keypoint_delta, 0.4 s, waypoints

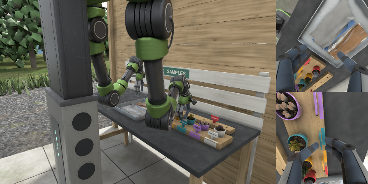R 274 423 1019, -4 100 -3, -80 -5 -59, 14, tips 0 -16 145, 12 15 147, -12 15 147. L 12 328 1310, 1 100 0, 32 0 95, 79, tips 0 49 145, 12 -47 147, -12 -48 147. Base. Camera 1320, 0 25 97, 100 1 0

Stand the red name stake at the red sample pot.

R499496500504500502496500496t500499500i500500500m500500500 L500500500502500504499500496t500500500i500500500m500500500 B500500500
